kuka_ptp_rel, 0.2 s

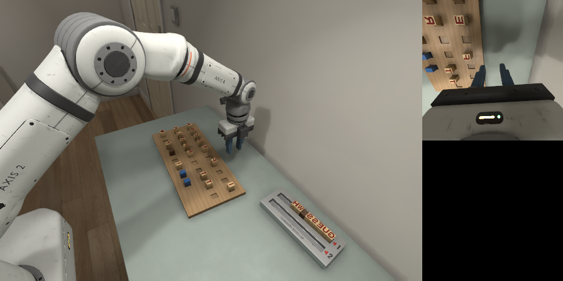R joints -14 49 73 0 58 103, 704 155 923, 0 0 -100, 100 1 0, 32. Torso joints 511. Base. Camera 360 -267 1417, 39 65 -65, 87 -50 1

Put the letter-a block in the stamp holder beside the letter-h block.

PTP_REL {A1 -4.22, A2 0.80, A3 -1.52, A4 -0.06, A5 0.76, A6 5.10}
